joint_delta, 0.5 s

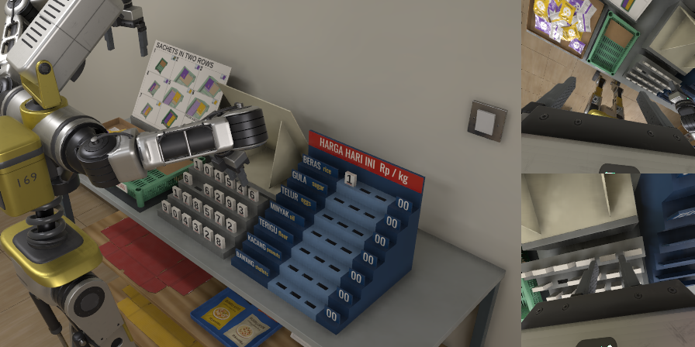R joints 105 40 -122 113 69 -59 80, 469 -159 166, 36 1 -93, 1 -100 0, 37. L joints 133 45 -101 93 -58 108 -112, 403 220 469, 0 0 -100, 30 -95 0, 110. Torso joints 476. Base. Camera -445 -1208 1043, 59 61 -53, 71 -70 -2

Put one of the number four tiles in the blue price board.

R459481495460472523502500
